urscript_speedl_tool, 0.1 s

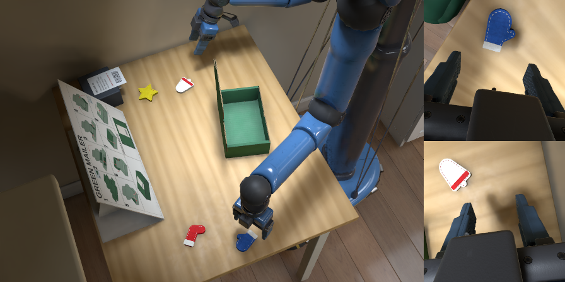R -92 1355 1180, -38 92 -9, -26 -2 96, 55. L 72 1381 542, 0 100 0, -79 0 61, 84. Base. Camera 1468, -3 86 51, 100 3 0

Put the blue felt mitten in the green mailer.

speedl(in_tool([0.074, -0.099, 0.067, 0.26, -0.62, -0.94]), a=5) # right
rq_move(17) # right
speedl(in_tool([0.000, 0.000, 0.000, 0.00, 0.00, 0.00]), a=5) # left
rq_move(26) # left
set_base([0.000, 0.000, 0.00])
